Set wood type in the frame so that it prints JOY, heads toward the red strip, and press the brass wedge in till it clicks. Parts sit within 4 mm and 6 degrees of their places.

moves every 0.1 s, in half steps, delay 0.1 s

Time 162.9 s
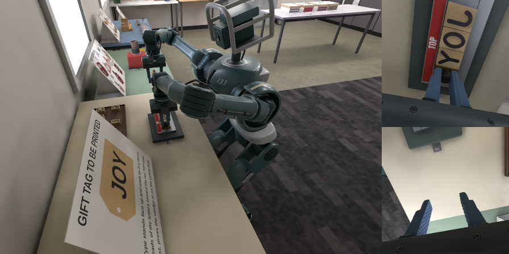C537 R453624510500600500403500475050e470586581 L468648446500600500597500525015e502577381

L500510500
L500510500
L500510500
L500514500
L500520500
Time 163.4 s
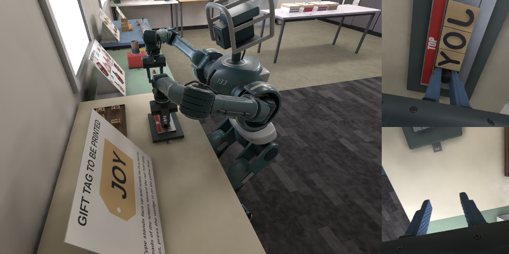C537 R453624510500600500403499475050e470586581 L468649446500600500597500525015e501578381

L500524500
L498526501
L500530500
L498500501
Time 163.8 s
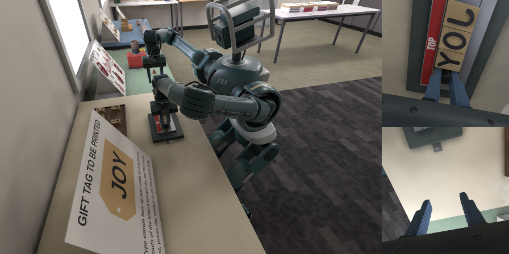C537 R453624510499600500403499475050e470586581 L468650446500600500597500525015e501578381

hold
hold
hold
hold
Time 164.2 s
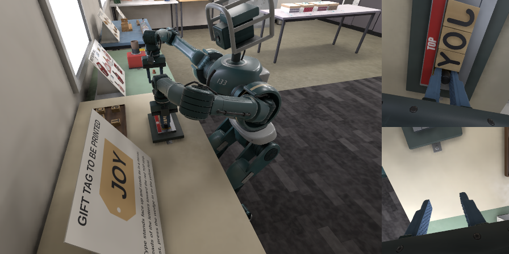C537 R453624510500600500403500475050e470586581 L468650446500600500597500525015e501578381

hold
L500498500500500500500
L500496500
hold
hold
L500494500
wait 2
L500498500
L500500500500500500510
L500502500500500500508
L500502500
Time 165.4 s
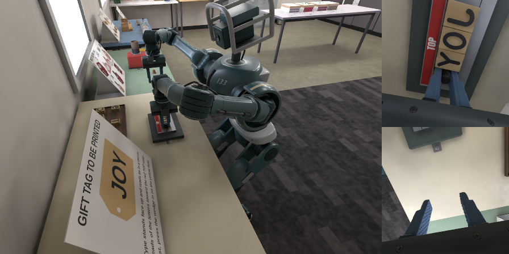C537 R453624510500600500403500475050e470586581 L468650446500600500597500525023e501578381

hold
L500498500
L502484499
L503466496500500500517
